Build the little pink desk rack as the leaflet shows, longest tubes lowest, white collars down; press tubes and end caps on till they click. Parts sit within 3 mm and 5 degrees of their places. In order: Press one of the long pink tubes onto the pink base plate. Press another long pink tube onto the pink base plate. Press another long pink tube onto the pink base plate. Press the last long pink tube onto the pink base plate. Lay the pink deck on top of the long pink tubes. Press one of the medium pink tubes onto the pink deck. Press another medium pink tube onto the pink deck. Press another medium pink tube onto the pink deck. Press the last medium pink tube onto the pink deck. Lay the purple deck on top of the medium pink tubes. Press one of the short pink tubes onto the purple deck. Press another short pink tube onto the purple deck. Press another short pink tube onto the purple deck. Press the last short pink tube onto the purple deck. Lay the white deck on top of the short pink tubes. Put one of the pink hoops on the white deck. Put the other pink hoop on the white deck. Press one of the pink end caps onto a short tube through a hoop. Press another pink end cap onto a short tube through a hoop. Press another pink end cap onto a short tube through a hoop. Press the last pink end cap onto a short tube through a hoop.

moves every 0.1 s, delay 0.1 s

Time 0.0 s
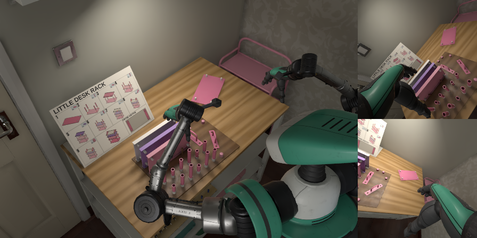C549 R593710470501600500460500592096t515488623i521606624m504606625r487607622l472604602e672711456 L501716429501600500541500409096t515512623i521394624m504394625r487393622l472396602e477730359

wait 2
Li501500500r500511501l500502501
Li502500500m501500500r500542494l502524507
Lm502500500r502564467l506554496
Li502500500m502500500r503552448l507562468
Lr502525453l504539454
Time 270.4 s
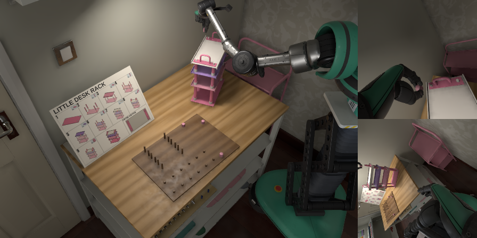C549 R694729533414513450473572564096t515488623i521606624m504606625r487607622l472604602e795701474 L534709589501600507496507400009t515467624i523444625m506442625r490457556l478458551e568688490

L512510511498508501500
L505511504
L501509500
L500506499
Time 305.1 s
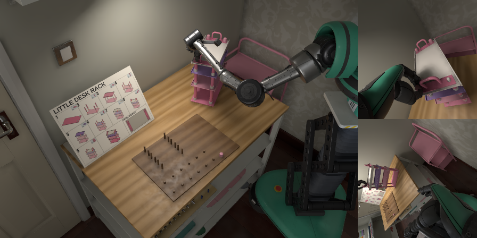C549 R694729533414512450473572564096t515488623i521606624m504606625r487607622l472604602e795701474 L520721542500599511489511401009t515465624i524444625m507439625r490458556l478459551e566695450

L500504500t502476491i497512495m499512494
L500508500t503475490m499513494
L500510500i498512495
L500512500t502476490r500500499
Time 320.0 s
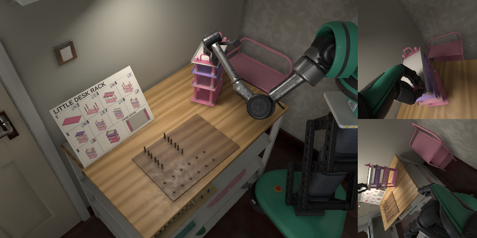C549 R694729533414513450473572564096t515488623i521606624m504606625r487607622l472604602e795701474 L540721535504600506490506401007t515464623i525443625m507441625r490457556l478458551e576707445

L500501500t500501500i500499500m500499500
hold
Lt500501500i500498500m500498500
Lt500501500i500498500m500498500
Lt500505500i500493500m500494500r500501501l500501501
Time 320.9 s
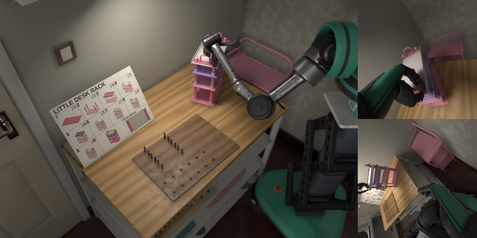C549 R694729533414512450473572564096t515488623i521606624m504606625r487607622l472604602e795701474 L540722535504600506490506401024t515473624i524434625m507433625r490459560l478459555e576707445

L504486497t500508500i500492500m500493500l501502503
L509475495t500510500i500490500m500490500l501501503
L520471489r500500502
L530474482501500500500l500500502
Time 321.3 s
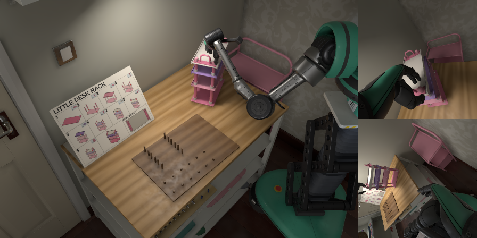C549 R694729533414513450473572564096t515488623i521606624m504606625r487607622l472604602e795701474 L544714533504600506490507401042t515481624i524425625m507424625r490460565l479461558e576706443

L535476477
L536478477
L536480479
L533483482498500499500
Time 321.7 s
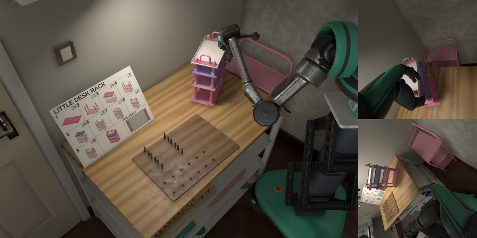C549 R694729533414512450473572564096t515488623i521606624m504606625r487607622l472604602e795701474 L559704524504600508490508401045t515483624i524424625m507423625r490460566l478461560e582709438

L521489489
L509496496
hold
hold
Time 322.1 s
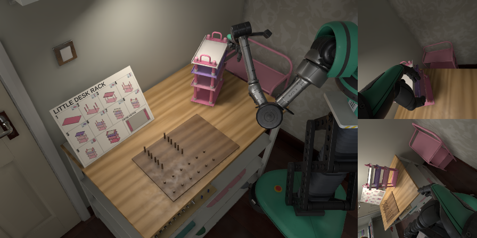C549 R694729533414512450473572564096t515488623i521606624m504606625r487607622l472604602e795701474 L564702521504600506490507401045t515483624i524424625m507423625r490460566l478461560e583710437

L499500500
hold
hold
hold
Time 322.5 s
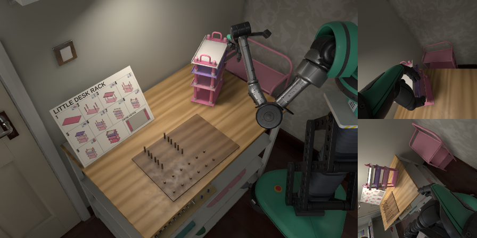C549 R694729533414512450473572564096t515488623i521606624m504606625r487607622l472604602e795701474 L564702521505600506490506401045t515483624i524424625m507423625r490460566l478461560e583710437

hold
hold
hold
hold
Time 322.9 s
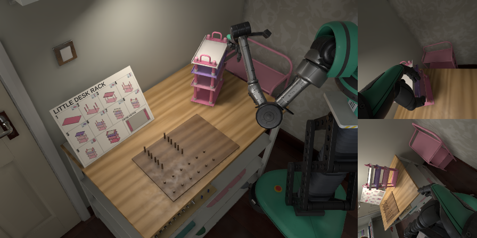C549 R694729533414513450473572564096t515488623i521606624m504606625r487607622l472604602e795701474 L564702521505600506490506401045t515483624i524424625m507423625r490460566l478461560e583709437

hold
hold
hold
hold
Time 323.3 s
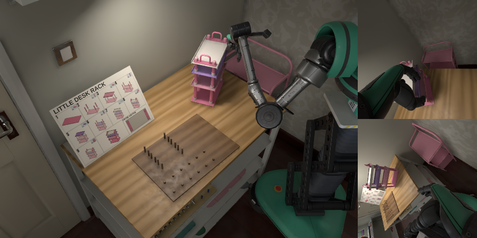C549 R694729533414513450473572564096t515488623i521606624m504606625r487607622l472604602e795701474 L564702521505600506490506401045t515483624i524424625m507423625r490460566l478461560e583709437

done
